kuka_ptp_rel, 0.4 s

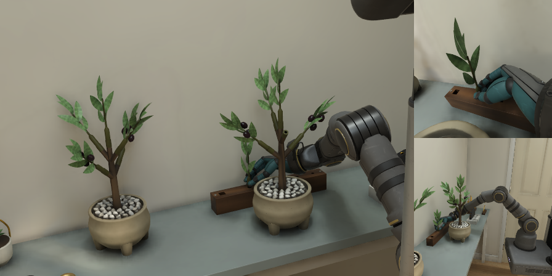R joints -5 42 -25 87 99 60 -47, 629 47 63, 8 85 -52, 100 -10 0, 5, tips 13 30 105, 17 47 106, 4 48 106. Torso joints 383. Base. Camera -599 711 728, 85 -38 -36, -44 -90 -7

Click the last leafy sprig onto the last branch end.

PTP_REL {A1 -0.23, A2 -1.35, A3 -0.40, A4 -0.16, A5 -1.26, A6 0.01, A7 1.68}
GRIP(0.0)
